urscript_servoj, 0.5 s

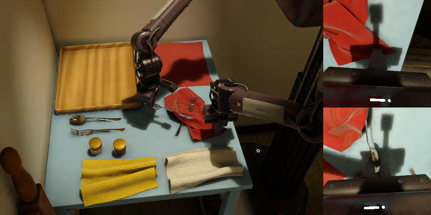R joints 44 7 -72 42 -57 -36 -44, 481 -60 44, 0 -1 -100, 48 88 -1, 12. L joints 6 23 -62 85 -35 -61 4, 256 49 13, 1 -1 -100, -100 1 -1, 0. Torso joints 944. Base. Camera 548 810 1039, -8 -65 -75, -99 12 0
servoj([0.7627, 0.1161, -1.2484, 0.7353, -0.9948, -0.6352, -0.7753]) # right
rq_move(226) # right
servoj([0.1027, 0.4048, -1.0740, 1.4769, -0.6059, -1.0712, 0.0700]) # left
rq_move(255) # left
set_torso([0.944])
set_base([0.000, 0.000, 0.0000])

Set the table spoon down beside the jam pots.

servoj([0.7729, 0.1113, -1.2442, 0.7188, -1.0012, -0.6284, -0.7839]) # right
rq_move(233) # right
servoj([0.1022, 0.4040, -1.0757, 1.4700, -0.6046, -1.0681, 0.0688]) # left
rq_move(252) # left
set_base([0.000, 0.000, -0.0001])
